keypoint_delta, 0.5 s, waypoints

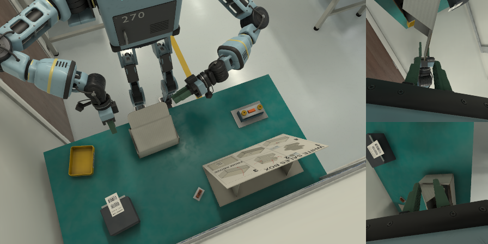R -244 1054 396, 16 91 -39, -34 42 84, 26. L 5 1020 513, -84 20 -51, 29 -63 -72, 26. Base. Camera 1242, 3 93 37, 100 -3 0

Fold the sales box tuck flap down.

R500500500515481463485518537 L450516477506485486498510505 B500500500
